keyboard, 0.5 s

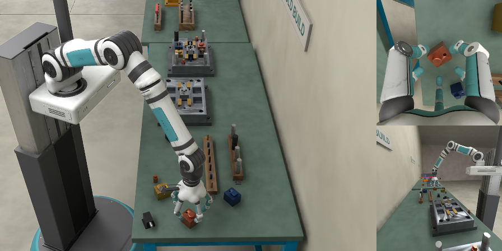R 23 1239 1015, 0 100 0, 72 0 69, 75, tips 0 -46 147, 44 -14 147, 27 37 146, -26 37 147, -44 -14 146. Base. Camera 2164, 1 64 77, 100 -1 0

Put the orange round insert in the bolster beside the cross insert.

> d1 f31 x19 thumb 0 7 0 index -6 2 0 middle -5 -5 0 ring 4 -6 0 little 5 2 0
